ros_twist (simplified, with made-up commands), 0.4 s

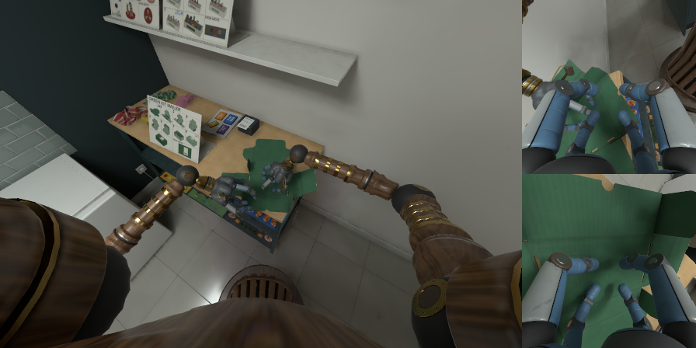R 616 1 32, -1 41 -91, 69 67 29, 59, tips 0 -39 178, 39 0 179, 0 40 179, -40 0 179. L 458 90 142, 1 -81 -59, -100 -1 0, 60, tips 0 40 179, 39 0 179, 0 -39 179, -40 0 178. Base. Head 5 55. Camera 104 7 859, 57 5 -82, 9 -100 0

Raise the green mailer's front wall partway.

right_twist: {linear: {x: 0.000, y: 0.000, z: 0.000}, angular: {x: 0.00, y: 0.00, z: 0.00}}
right_gripper: {position: 0.070}
right_thumb: {thumb_x: 0.000, thumb_y: 0.003, thumb_z: 0.000}
right_index: {index_x: 0.000, index_y: 0.000, index_z: 0.000}
right_middle: {middle_x: 0.000, middle_y: 0.000, middle_z: 0.000}
right_ring: {ring_x: 0.000, ring_y: 0.000, ring_z: 0.000}
left_twist: {linear: {x: -0.043, y: -0.030, z: -0.045}, angular: {x: -0.50, y: 0.00, z: 0.01}}
left_gripper: {position: 0.060}
left_thumb: {thumb_x: 0.000, thumb_y: 0.000, thumb_z: 0.000}
left_index: {index_x: 0.000, index_y: 0.000, index_z: 0.000}
left_middle: {middle_x: 0.000, middle_y: 0.000, middle_z: 0.000}
left_ring: {ring_x: 0.000, ring_y: 0.000, ring_z: 0.000}
cmd_vel: {linear: {x: 0.000, y: 0.000}, angular: {z: 0.000}}
head: {pan: 0.00, tilt: 0.00}
